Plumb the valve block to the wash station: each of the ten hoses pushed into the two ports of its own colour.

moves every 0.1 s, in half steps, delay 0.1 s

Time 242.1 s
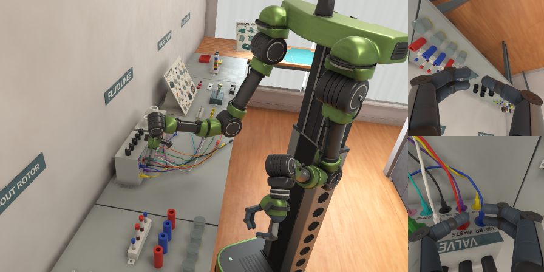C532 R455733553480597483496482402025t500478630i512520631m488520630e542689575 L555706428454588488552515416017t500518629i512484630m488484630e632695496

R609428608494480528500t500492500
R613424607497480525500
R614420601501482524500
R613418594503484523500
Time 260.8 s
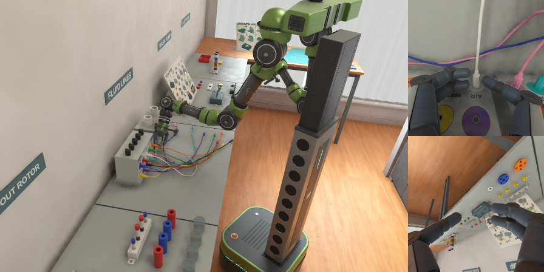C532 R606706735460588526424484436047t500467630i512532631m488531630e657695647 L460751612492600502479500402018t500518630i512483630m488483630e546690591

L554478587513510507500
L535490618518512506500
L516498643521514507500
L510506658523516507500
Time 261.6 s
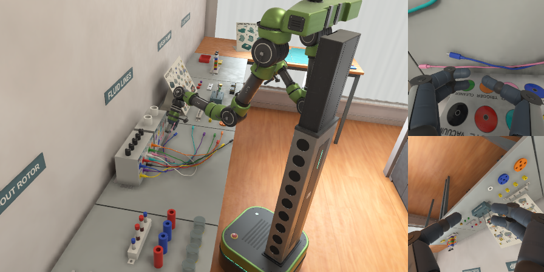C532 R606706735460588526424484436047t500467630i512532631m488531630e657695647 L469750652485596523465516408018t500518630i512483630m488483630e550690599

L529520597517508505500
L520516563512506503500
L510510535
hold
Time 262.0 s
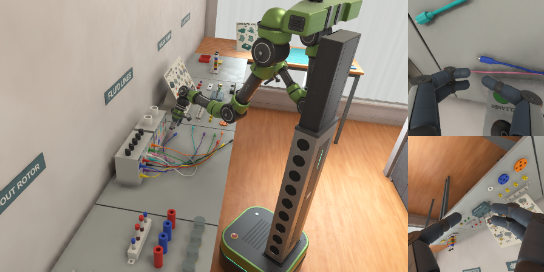C532 R606706735460588526424484436047t500467630i512532631m488531630e657695647 L474753667484594531461523411018t500518630i512483630m488483630e550689604

L502500503
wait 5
L500498497
hold
hold
L494516499
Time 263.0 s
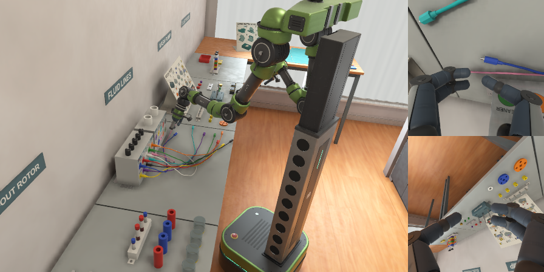C532 R606706735460588526424484436047t500467630i512532631m488531630e657695647 L474753668484593533460524412018t500518630i512483630m488483630e550689604

L488534502
L487550503
L491556502
L505542496
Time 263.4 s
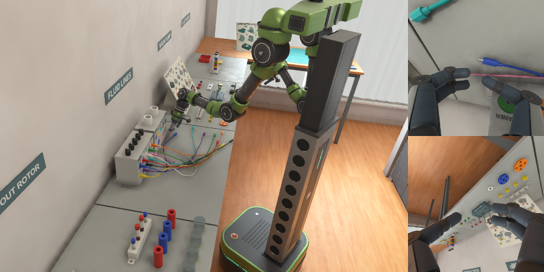C532 R606706735460588526424484436047t500467630i512532631m488531630e657695647 L472758668484593533460524412018t500518630i512483630m488483630e548688605

L517526489500500500500
L535510483
L542500479
L535484483500502500500
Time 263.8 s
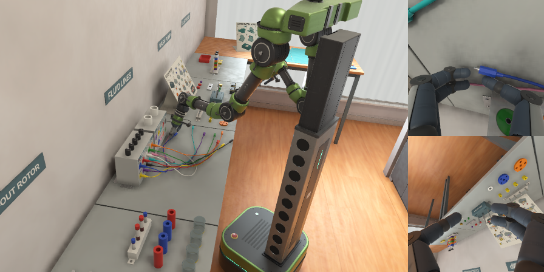C532 R606706735460588526424484436047t500467630i512532631m488531630e657695647 L474763667484593532460524412018t500518630i512483630m488483630e549688605

L521470488497508500500
L508464494496520501500
L502466496493536501500
L499472493490554500500
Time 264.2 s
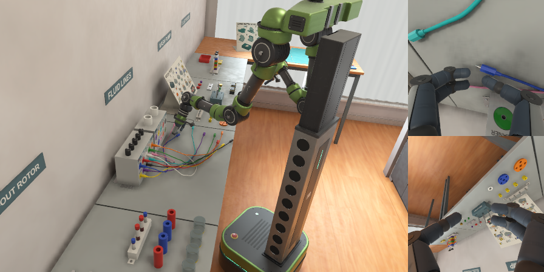C532 R606706735460588526424484436047t500467630i512532631m488531630e657695647 L478760666485594532457523413018t500518630i512483630m488483630e553690601

L500476490488566502500
L501480489487576503500
L504484489485582504500
L504486489485586507500
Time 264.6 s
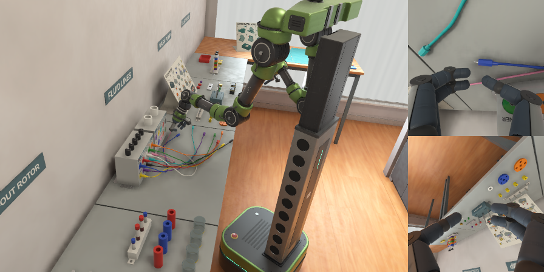C532 R606706735460588526424484436047t500467630i512532631m488531630e657695647 L478756664495595530431519430018t500518630i512483630m488483630e554691599

L501488489485586510500
L503492488486586511500
L504494489487586513500
L504494489490588513500
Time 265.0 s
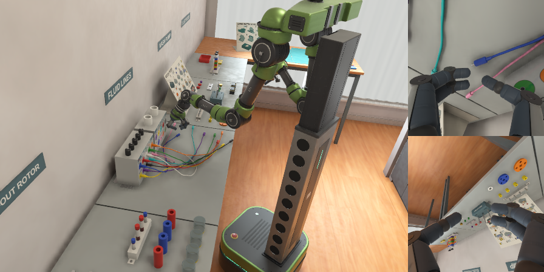C532 R606706735460588526424484436047t500467630i512532631m488531630e657695647 L479754663504597522406511467018t500518630i512483630m488483630e556692597

L504494489491586515500
L503496488494580515500
L503496490496572514500
L503498490497560512500
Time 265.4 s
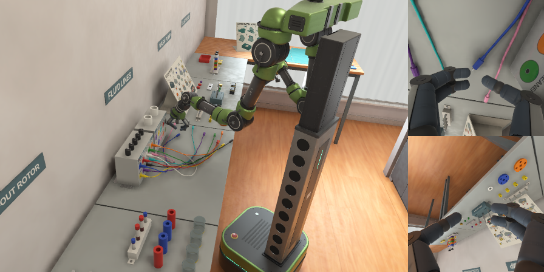C532 R606706735460588526424484436047t500467630i512532631m488531630e657695647 L479754661505599515401504512018t500518630i512483630m488483630e558693593

L502498493497546510500
L501498494499530506500
hold
L503500498501506502500
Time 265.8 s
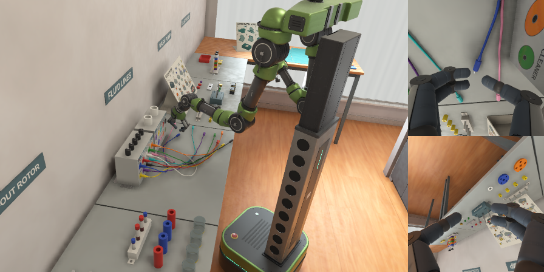C532 R606706735460588526424484436047t500467630i512532631m488531630e657695647 L479754660504599512408499540018t500518630i512483630m488483630e560694591

hold
hold
L502498499
L502498499500498500500
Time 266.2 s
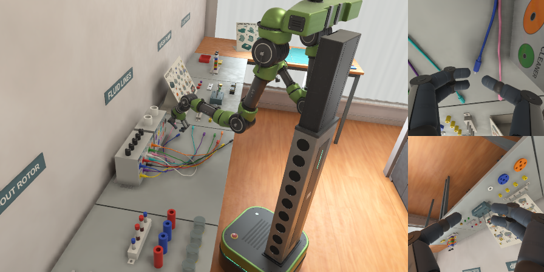C532 R606706735460588526424484436047t500467630i512532631m488531630e657695647 L480754660503599512409498542018t500518630i512483630m488483630e560694591

L504498499499492498500
L506496501500482497500
L510496503501468494500
L511496504503452490500
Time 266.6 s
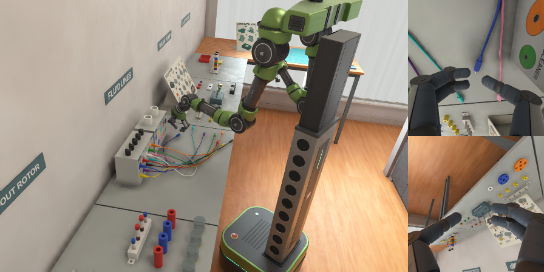C532 R606706735460588526424484436047t500467630i512532631m488531630e657695647 L480754660504599512407499537018t500518630i512483630m488483630e560694591

L511496504504438489500
L509496505506428488500
L506496508507422487500
L500496510508420488500
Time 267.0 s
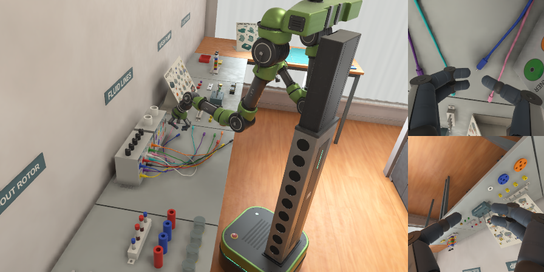C532 R606706735460588526424484436047t500467630i512532631m488531630e657695647 L482753661505599515401504511018t500518630i512483630m488483630e560694592

L496496511510418490500
L495498509511418491500
L492498509513418490500
L490498510514418492500
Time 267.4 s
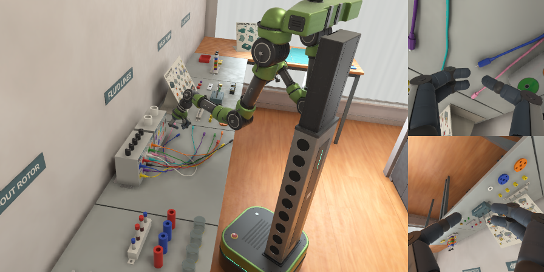C532 R606706735460588526424484436047t500467630i512532631m488531630e657695647 L481753663503597523408512463018t500518630i512483630m488483630e558693596

L489498509515418493500
L487500510515420496500
L487500510513424497500
L490502510512430498500
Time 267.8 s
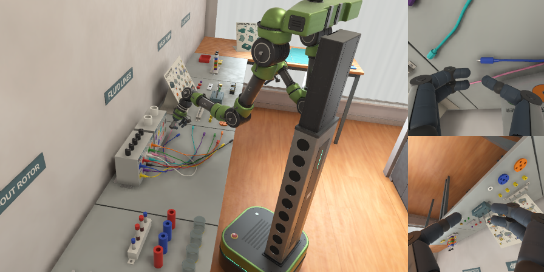C532 R606706735460588526424484436047t500467630i512532631m488531630e657695647 L479753665494595530433519428018t500518630i512483630m488483630e555692599

L493500508510444500500
L495500504507458499500
L498498501504474499500
hold
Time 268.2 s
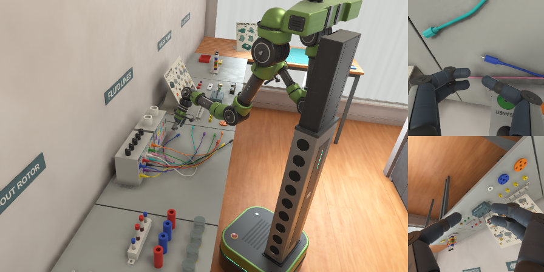C532 R606706735460588526424484436047t500467630i512532631m488531630e657695647 L478753666485594532457523413018t500518630i512483630m488483630e553691601

hold
hold
hold
L494516499
L490536500
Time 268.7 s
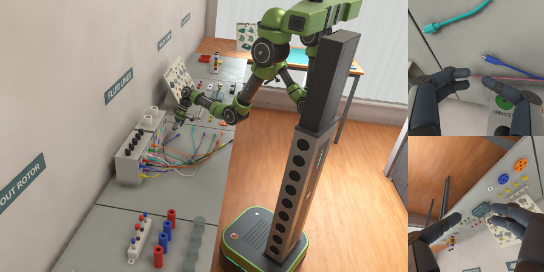C532 R606706735460588526424484436047t500467630i512532631m488531630e657695647 L478753667485593532461524411018t500518630i512483630m488483630e553690602

L488552502
L494558499
L507544492
L522524483
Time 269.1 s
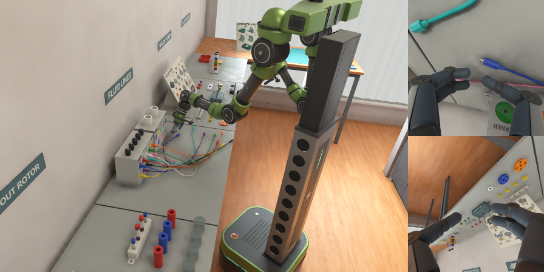C532 R606706735460588526424484436047t500467630i512532631m488531630e657695647 L476760667485593532461524411018t500518630i512483630m488483630e551689603

L548510467501500502500
L568502454
L571500451
L559494458500502500500
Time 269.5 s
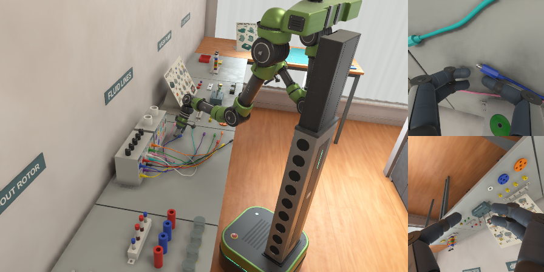C532 R606706735460588526424484436047t500467630i512532631m488531630e657695647 L481763663484593532460524411018t500518630i512483630m488483630e556692599

L536482474500504500500
L517470486499510498500
L505466493494524499500
L501468494493540501500
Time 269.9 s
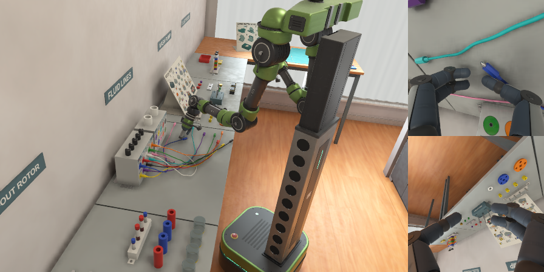C532 R606706735460588526424484436047t500467630i512532631m488531630e657695647 L489761658485593533459524412018t500518630i512483630m488483630e562694592

L499472493488558502500
L503476490487570503500
L501478489485582504500
L503482488485588507500
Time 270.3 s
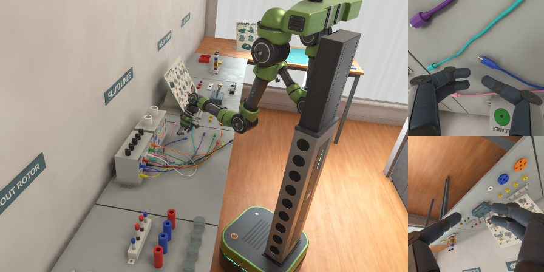C532 R606706735460588526424484436047t500467630i512532631m488531630e657695647 L489757657493595531437520425018t500518630i512483630m488483630e563695591

L503486488485590510500
L503490488486590511500
L503492488487588513500
L503494488490584513500
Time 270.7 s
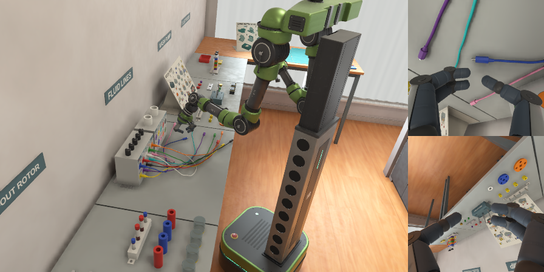C532 R606706735460588526424484436047t500467630i512532631m488531630e657695647 L489755656503597524409512461018t500518630i512483630m488483630e565695588

L503496488491584515500
L503496488492584516500
L504496489492582516500
L503496490495574517500
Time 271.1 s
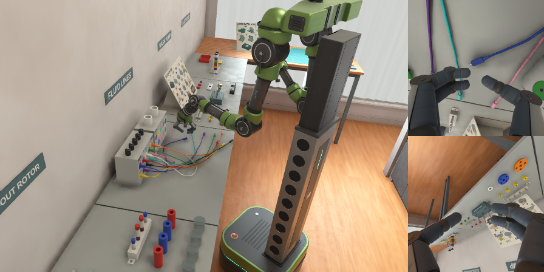C532 R606706735460588526424484436047t500467630i512532631m488531630e657695647 L490754654505598517400505500018t500518630i512483630m488483630e568696585

L503496490497562512500
L503498490500548510500
L501498494501530507500
hold
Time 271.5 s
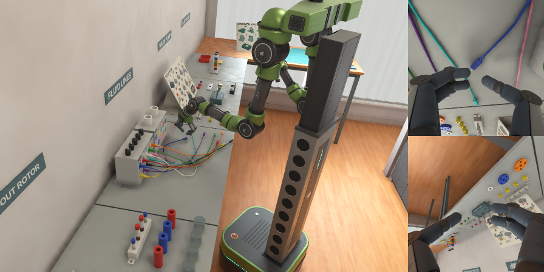C532 R606706735460588526424484436047t500467630i512532631m488531630e657695647 L490754653504599513408498538018t500518630i512483630m488483630e570696582

hold
L502500499500502500500
hold
hold
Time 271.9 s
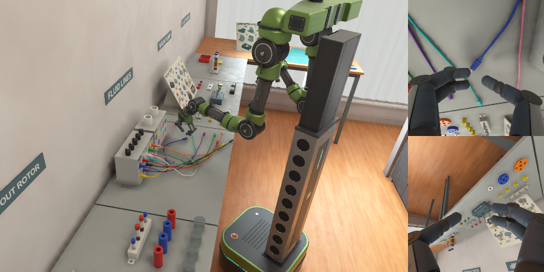C532 R606706735460588526424484436047t500467630i512532631m488531630e657695647 L490754652502599513412496547018t500518630i512483630m488483630e571696582

L498508494t500504500i500496500m500496500
L494520489499500498500t500505500i500495500m500495500
L489538486
L488550484498502497500
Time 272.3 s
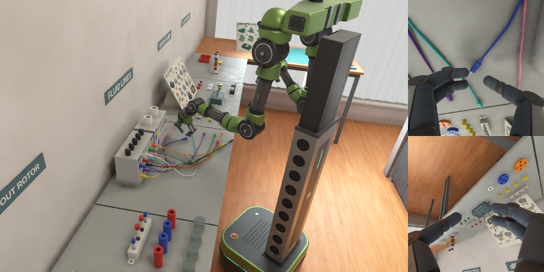C532 R606706735460588526424484436047t500467630i512532631m488531630e657695647 L490755652503599512412496547023t500521630i512480630m488480631e570696582

L490552487
L492546493
L490530510
L484516525t500499499
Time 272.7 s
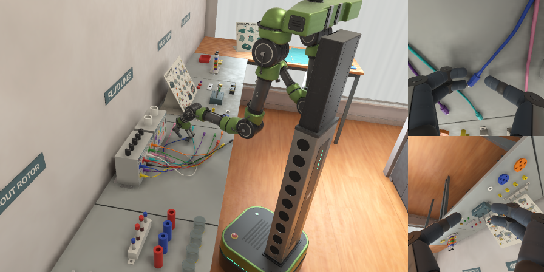C532 R606706735460588526424484436047t500467630i512532631m488531630e657695647 L488763650504599511412498548028t500523630i512478630m488478631e569696583

L480506536t500497498i500502499m500502499
L479500537t500499500i500500501m500501500
L484500528t500497499i500502499m500502499
Lt500501501i500501501m500501501
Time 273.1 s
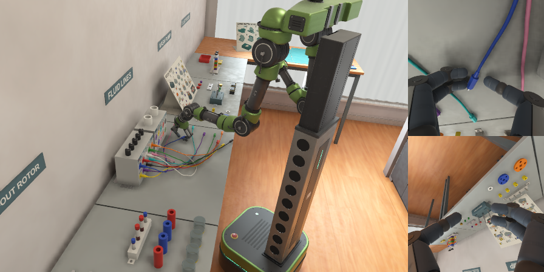C532 R606706735460588526424484436047t500467630i512532631m488531630e657695647 L484765655504599511412498548025t500521629i512479630m488479630e565695586

Li500501500
hold
L502498499
hold
Lt500496500i500504500m500504499
Lt500492496i500506498m500507497
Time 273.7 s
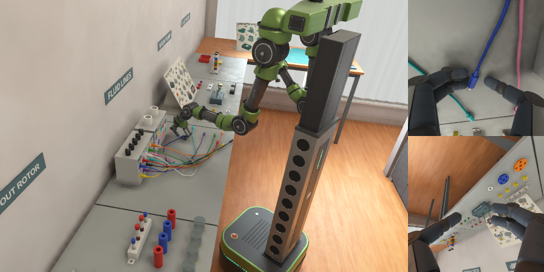C532 R606706735460588526424484436047t500467630i512532631m488531630e657695647 L484765656504599511412498548025t500522629i512480630m488480631e563695588

L500500497t500497500i500503500m500504500
Lt500496501i500504501m500504501
Li500504501m500504501
Lt500496500m500505500
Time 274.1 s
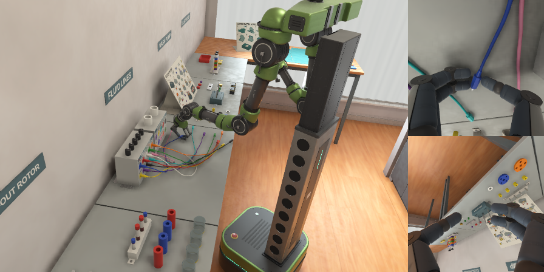C532 R606706735460588526424484436047t500467630i512532631m488531630e657695647 L484765656504599511412498548015t500517629i512484630m488485630e563695588

Lt500501500i500505500m500500499
Li500505500m500499500
Li500505500
Li500505500
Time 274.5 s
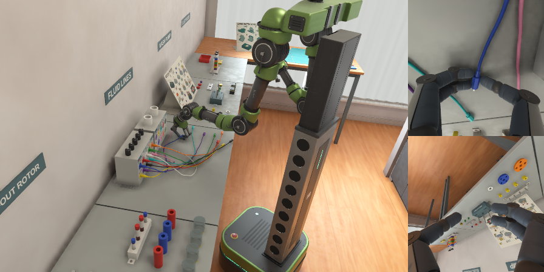C532 R606706735460588526424484436047t500467630i512532631m488531630e657695647 L484765656504599511412498548011t500516629i512489631m488486631e563695588

Lt500494497i500504498m500505498
Lt500484490i500509494m500512494
Lt500479484i500514490m500516490
Lt500484489i500513492m500513493
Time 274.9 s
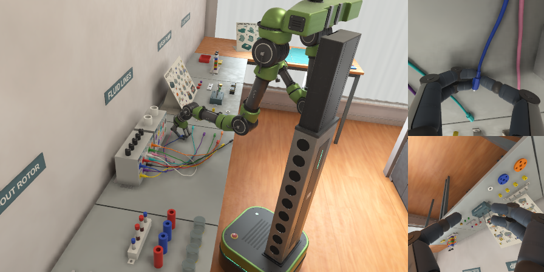C532 R606706735460588526424484436047t500467630i512532631m488531630e657695647 L484765656504599511412498548006t500513628i512492630m488488630e563695588

Lt500487493
Lt500488493
Lt500487492i500514491m500513492
Li500515490m500514491
Lt500486491
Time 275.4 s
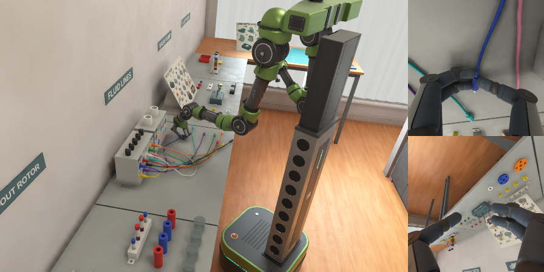C532 R606706735460588526424484436047t500467630i512532631m488531630e657695647 L484765656504599511412498548002t500510625i512492631m488489630e563695588

Lm500515491
Li500516490
L502496499500498500500t500485490i500516489m500516490
L499484496500494500500t500484489i500517489
L498466491500486500500
L494450479500470500500i500517488m500517489
L491444466500454500500t500483488i500518488
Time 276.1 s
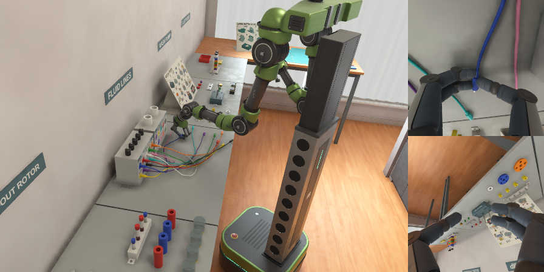C532 R606706735460588526424484436047t500467630i512532631m488531630e657695647 L483763656504599511411498546002t500509625i512492631m488489630e563695588

L488446456500436500500
L486454447499424498500t500483487i500518487m500518488
L484464444497418500500t500482487i500519487
L484474441497416500500
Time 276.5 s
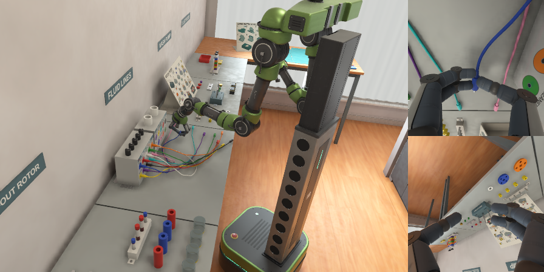C532 R606706735460588526424484436047t500467630i512532631m488531630e657695647 L482755650501599512402499518002t500509625i512492631m488489630e565696586

L485482440498414501500
L487486439498414501500
L489490435497414500500
L489494435499414498500
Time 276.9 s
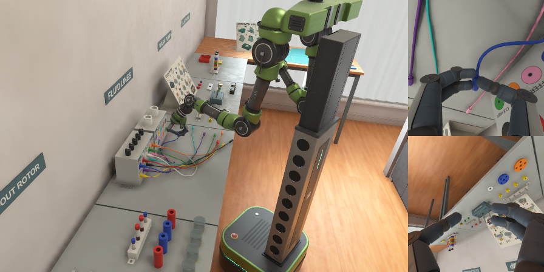C532 R606706735460588526424484436047t500467630i512532631m488531630e657695647 L479752641496599511404499473002t500509625i512492631m488489630e566696586

L488496433499414498500
L489500435499414498500
L487502436499416498500
L483506440499416498500
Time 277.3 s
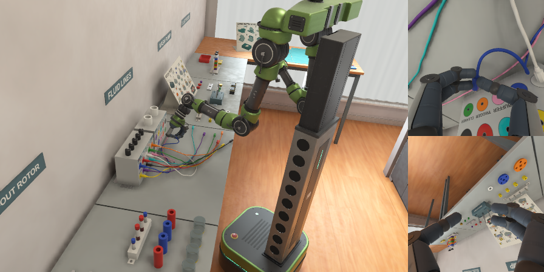C532 R606706735460588526424484436047t500467630i512532631m488531630e657695647 L477751632493599508423500437002t500509625i512492631m488489630e563695587

L476510450499422498500
L470514462499428498500
L464514477499444498500
L464512490499460498500
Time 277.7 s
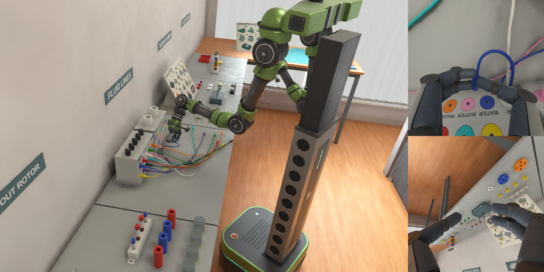C532 R606706735460588526424484436047t500467630i512532631m488531630e657695647 L473753622491600504462501408002t500509625i512492631m488489630e557694589

L472506497
hold
hold
hold
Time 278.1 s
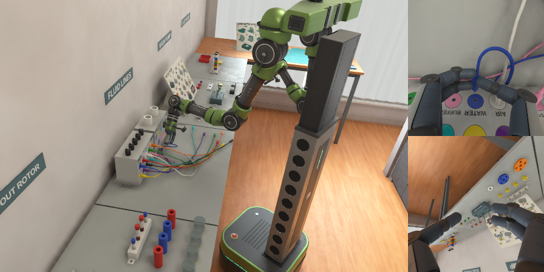C532 R606706735460588526424484436047t500467630i512532631m488531630e657695647 L468754621491600502478500402002t500509625i512492631m488489630e551692593

hold
hold
hold
hold
hold
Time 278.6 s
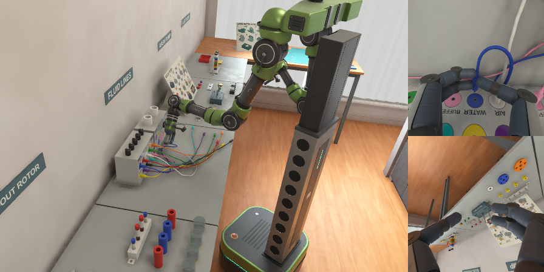C532 R606706735460588526424484436047t500467630i512532631m488531630e657695647 L468754621491600502479500402002t500509625i512492631m488489630e551692593

L503500500
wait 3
L487498500
L472498500
L464496500
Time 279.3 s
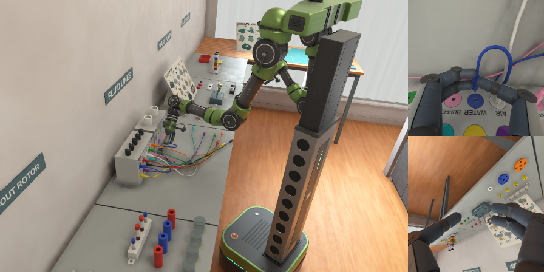C532 R606706735460588526424484436047t500467630i512532631m488531630e657695647 L468755621492600502478500402002t500509625i512492631m488489630e550692593

L466496502
L471498502
L474498503
L473498504499498498500
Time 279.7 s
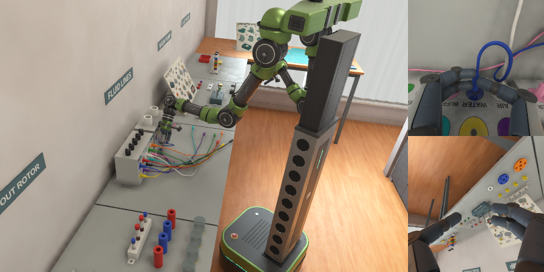C532 R606706735460588526424484436047t500467630i512532631m488531630e657695647 L462754622492600502478500402002t500509625i512492631m488489630e546690595

L470498504
L464494506500496497500
L459494507500496497500
L461494506
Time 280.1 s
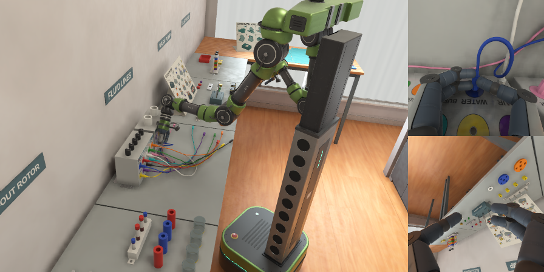C532 R606706735460588526424484436047t500467630i512532631m488531630e657695647 L460755622494600501479500402002t500509625i512492631m488489630e542688597

L470496504
L481496502501502502500
L491496502501502504500
L500496500
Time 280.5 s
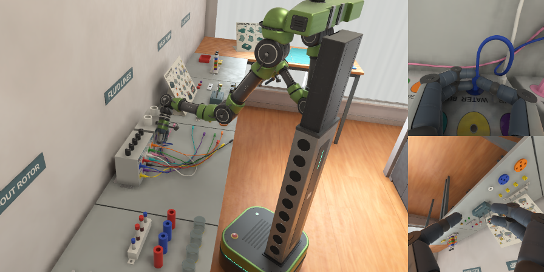C532 R607706735460588526424484436047t500467630i512532631m488531630e657695647 L459755622494600501481500402002t500509625i512492631m488489630e540687598

L506496498501502504500
hold
hold
hold
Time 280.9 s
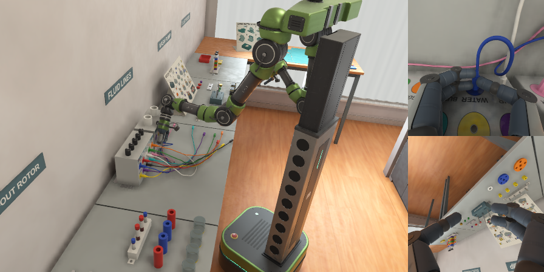C532 R605706735460588526424484436047t500467630i512532631m488531630e657695647 L459755622492600501480500402002t500509625i512492631m488489630e542688596

hold
hold
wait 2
Lt500487491i500513491m500513491
Lt500499500i500501497m500503497
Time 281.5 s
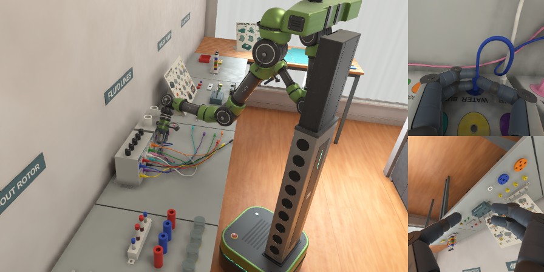C532 R606706735460588526424484436047t500467630i512532631m488531630e657695647 L460755622492600501480500402002t500509625i512492631m488489631e542688596

Lt500507504i500493500m500495500
Lt500509504i500491500m500494500
Lt500509504i500491501m500494500
Lt500505502i500496500m500497500
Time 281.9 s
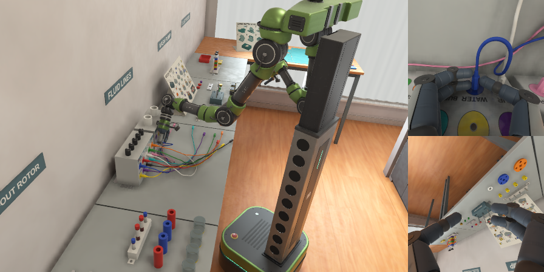C532 R606706735460588526424484436047t500467630i512532631m488531630e657695647 L460754622492600501479500402014t500516629i512485630m488485631e543688596

Lt500501500
L503496500i500501500m500501500
L507484499500502500500
L516470498500506500500t500499500
L532462498500518500500
